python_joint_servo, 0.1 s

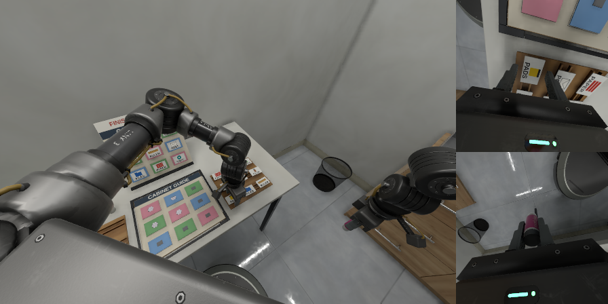R joints 104 50 -121 127 -69 -5 119, 410 -330 105, 0 0 -100, -71 71 0, 25. L joints 87 11 -113 107 -68 -9 142, 432 89 22, 0 0 -100, 68 73 0, 56. Torso joints 749. Base. Head 16 47. Camera 127 22 639, 66 19 -73, 28 -96 0
right.servo_j([1.811, 0.870, -2.104, 2.212, -1.198, -0.082, 2.069])
right.gripper.move(0.025)
left.servo_j([1.519, 0.191, -1.972, 1.867, -1.191, -0.165, 2.473])
left.gripper.move(0.056)
torso.move(0.749)
base.move(0.000, 0.000, 0.000)
head.move(0.281, 0.819)

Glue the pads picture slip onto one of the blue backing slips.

right.gripper.move(0.000)
left.servo_j([1.518, 0.195, -1.972, 1.867, -1.187, -0.169, 2.469])
